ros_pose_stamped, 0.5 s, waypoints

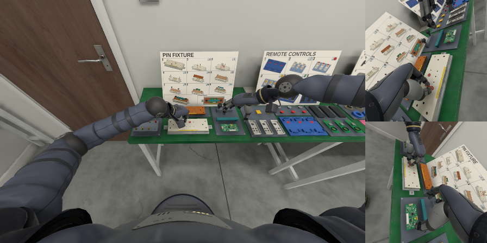R 498 -243 916, 0 0 -100, 56 83 0, 74, tips 15 2 125, 23 91 125, 7 91 125, -10 40 66, -22 39 59. L 498 1 854, 4 -3 -100, -72 70 -5, 0, tips 15 -38 124, 16 -56 126, 6 -45 62, -10 -43 56, -22 -42 51. Base. Head 0 52. Camera 125 0 1347, 62 0 -79, 0 -100 0
right_pose: {position: {x: 0.4979, y: -0.2426, z: 0.9162}, orientation: {x: 0.295, y: 0.955, z: 0.001, w: 0.000}}
right_gripper: {position: 0.0741}
right_thumb: {thumb_x: 0.0152, thumb_y: 0.0020, thumb_z: 0.1247}
right_index: {index_x: 0.0234, index_y: 0.0911, index_z: 0.1255}
right_middle: {middle_x: 0.0067, middle_y: 0.0911, middle_z: 0.1253}
right_ring: {ring_x: -0.0097, ring_y: 0.0402, ring_z: 0.0658}
right_little: {little_x: -0.0215, little_y: 0.0394, little_z: 0.0594}
left_pose: {position: {x: 0.4983, y: 0.0012, z: 0.8539}, orientation: {x: -0.389, y: 0.921, z: -0.021, w: 0.010}}
left_gripper: {position: 0.0000}
left_thumb: {thumb_x: 0.0150, thumb_y: -0.0378, thumb_z: 0.1245}
left_index: {index_x: 0.0163, index_y: -0.0555, index_z: 0.1256}
left_middle: {middle_x: 0.0063, middle_y: -0.0452, middle_z: 0.0623}
left_ring: {ring_x: -0.0101, ring_y: -0.0434, ring_z: 0.0555}
left_little: {little_x: -0.0220, little_y: -0.0418, little_z: 0.0508}
base: {forward: 0.0000, left: 0.0000, turn_left: 0.000}
head: {pan: 0.000, tilt: 0.908}

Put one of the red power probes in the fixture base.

right_pose: {position: {x: 0.4978, y: -0.2424, z: 0.9164}, orientation: {x: 0.295, y: 0.955, z: 0.000, w: 0.000}}
right_gripper: {position: 0.0739}
right_thumb: {thumb_x: 0.0153, thumb_y: 0.0016, thumb_z: 0.1242}
right_index: {index_x: 0.0229, index_y: 0.0913, index_z: 0.1254}
right_middle: {middle_x: 0.0068, middle_y: 0.0909, middle_z: 0.1253}
right_ring: {ring_x: -0.0097, ring_y: 0.0402, ring_z: 0.0657}
right_little: {little_x: -0.0214, little_y: 0.0394, little_z: 0.0593}
left_pose: {position: {x: 0.4985, y: 0.0013, z: 0.8479}, orientation: {x: -0.389, y: 0.921, z: -0.021, w: 0.010}}
left_thumb: {thumb_x: 0.0159, thumb_y: -0.0483, thumb_z: 0.1205}
left_index: {index_x: 0.0180, index_y: -0.0448, index_z: 0.1218}
left_middle: {middle_x: 0.0063, middle_y: -0.0452, middle_z: 0.0621}
left_ring: {ring_x: -0.0103, ring_y: -0.0437, ring_z: 0.0553}
left_little: {little_x: -0.0213, little_y: -0.0409, little_z: 0.0514}
head: {pan: -0.002, tilt: 0.908}
